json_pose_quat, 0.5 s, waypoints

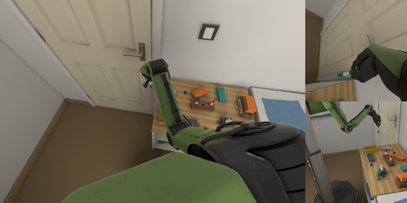R 586 -175 223, 11 -29 -95, 92 38 -2, 6, tips 15 36 124, 24 55 125, 6 59 125, -11 43 56. Camera 113 -22 814, 47 -17 -87, -34 -94 0
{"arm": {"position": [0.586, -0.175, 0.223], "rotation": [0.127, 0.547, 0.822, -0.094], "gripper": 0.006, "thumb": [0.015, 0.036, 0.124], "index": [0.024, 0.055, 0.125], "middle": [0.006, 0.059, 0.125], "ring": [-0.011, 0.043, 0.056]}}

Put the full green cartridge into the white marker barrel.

{"arm": {"position": [0.589, -0.168, 0.206], "rotation": [0.148, 0.527, 0.832, -0.092], "gripper": 0.000, "thumb": [0.016, 0.046, 0.121], "index": [0.023, 0.051, 0.124], "middle": [0.005, 0.053, 0.123]}}
